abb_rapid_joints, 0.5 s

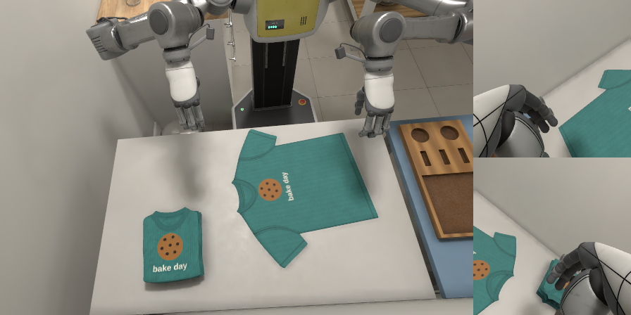R joints 55 79 -21 133 78 -95 60, 552 -320 325, 0 0 -100, 100 2 0, 53, tips 13 17 134, 25 86 135, 6 86 135, -11 87 131. L joints 81 57 -59 128 63 -96 87, 605 121 270, 1 0 -100, -100 -3 0, 53, tips 13 -17 134, 25 -86 135, 6 -86 135, -11 -86 131. Torso joints 651. Base. Camera 1007 -203 938, -45 -3 -89, 9 99 -8
T_ROB_R: MoveAbsJ [55.0,79.2,-21.2,132.6,77.6,-95.0,59.9], vmax, fine, tool0;
T_ROB_R: g_MoveTo 53.1;
T_ROB_R: Set_thumb [13.1,16.9,134.0];
T_ROB_R: Set_index [24.7,86.5,135.3];
T_ROB_R: Set_middle [6.4,85.9,135.4];
T_ROB_R: Set_ring [-11.2,86.6,131.4];
T_ROB_L: MoveAbsJ [80.7,56.5,-58.6,128.2,63.0,-96.3,86.7], vmax, fine, tool0;
T_ROB_L: g_MoveTo 52.7;
T_ROB_L: Set_thumb [13.1,-17.0,133.7];
T_ROB_L: Set_index [24.7,-85.9,135.2];
T_ROB_L: Set_middle [6.4,-85.8,135.3];
T_ROB_L: Set_ring [-11.2,-86.5,131.3];
Set_torso [651.0];
Set_base [0.0,0.0,0.0];

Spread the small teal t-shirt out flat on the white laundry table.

T_ROB_R: MoveAbsJ [51.8,71.0,-30.1,135.3,64.0,-93.0,64.3], vmax, fine, tool0;
T_ROB_R: g_MoveTo 47.4;
T_ROB_R: Set_thumb [13.2,18.9,134.0];
T_ROB_R: Set_index [24.7,82.7,135.3];
T_ROB_R: Set_middle [6.4,82.8,135.4];
T_ROB_R: Set_ring [-11.3,84.2,131.3];
T_ROB_L: MoveAbsJ [74.1,58.7,-62.7,134.1,55.4,-94.1,91.1], vmax, fine, tool0;
T_ROB_L: g_MoveTo 47.1;
T_ROB_L: Set_thumb [13.3,-19.1,133.7];
T_ROB_L: Set_index [24.7,-82.2,135.2];
T_ROB_L: Set_middle [6.3,-82.7,135.3];
T_ROB_L: Set_ring [-11.2,-83.8,131.3];
Set_torso [649.3];
Set_base [0.0,-0.1,0.0];
